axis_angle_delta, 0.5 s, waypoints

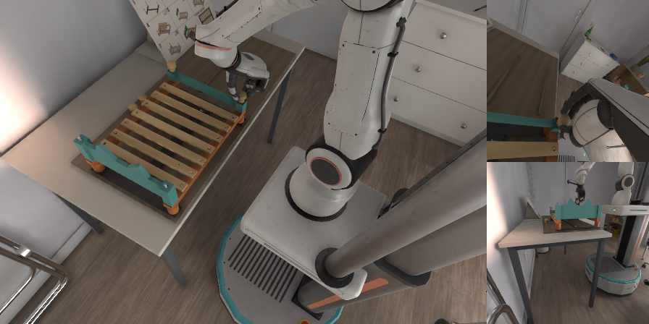R 431 -197 938, 1 0 -100, -29 -96 0, 23, tips 20 43 176, 34 88 178, 9 87 177, -14 57 89, -30 57 80. Base. Camera 81 421 1617, 24 -48 -84, -83 -55 8

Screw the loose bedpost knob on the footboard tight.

position: 0.0 -0.1 0.0; rotation: 0.01 0.00 -1.00 59.9; gripper: 0.8; thumb: 0.3 1.6 -0.4; index: -0.1 -0.8 -0.2; middle: 0.0 -0.6 -0.2; ring: 0.0 0.1 -0.7; little: 0.0 0.2 -0.6
base: 0.0 0.0 0.0
